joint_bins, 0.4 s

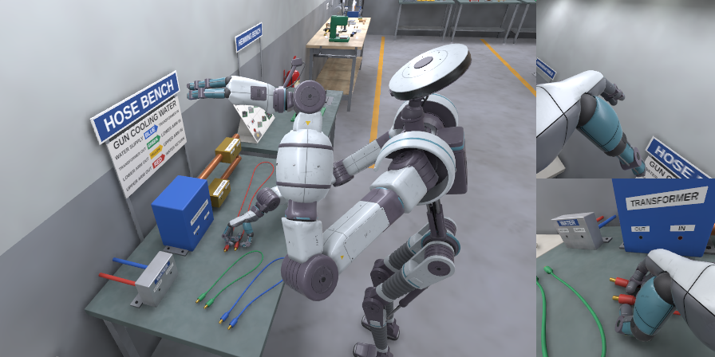R joints 61 4 -65 83 31 -46 64, 659 360 3, -17 62 -76, 96 28 1, 13, tips 24 35 133, 26 81 135, 8 54 93. L joints 71 64 8 130 33 -92 94, 568 492 754, 95 -16 -28, -27 -87 -41, 119, tips 21 14 152, 30 -130 154, 6 -130 154. Torso joints 508. Base. Camera 52 1179 1058, 39 -73 -57, -89 -45 -4

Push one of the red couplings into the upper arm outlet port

128 128 128 129 128 128 128 10 128 129 128 129 124 128 128 128 128 128 128 128 128 128 128 128 255 128 128 128 128 128 128 128 128 128 128 128 128 128
